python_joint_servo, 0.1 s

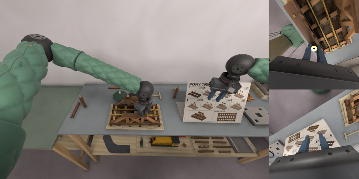R joints 113 82 -116 131 90 -86 64, 544 -427 1163, 0 0 -100, 25 97 0, 32. L joints 95 23 -113 124 81 -70 -31, 530 -44 1028, 0 0 -100, 74 -67 0, 19. Torso joints 836. Base. Head 1 43. Camera 145 -4 1600, 73 2 -69, 3 -100 0
right.servo_j([1.972, 1.426, -2.020, 2.294, 1.567, -1.493, 1.109])
right.gripper.move(0.032)
left.servo_j([1.658, 0.406, -1.974, 2.172, 1.420, -1.222, -0.533])
left.gripper.move(0.019)
torso.move(0.836)
base.move(0.000, 0.000, 0.000)
head.move(0.025, 0.750)

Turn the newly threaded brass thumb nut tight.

right.servo_j([1.971, 1.427, -2.014, 2.293, 1.570, -1.496, 1.109])
left.servo_j([1.682, 0.397, -1.994, 2.170, 1.433, -1.202, -1.021])
left.gripper.move(0.000)
torso.move(0.834)
head.move(0.023, 0.749)
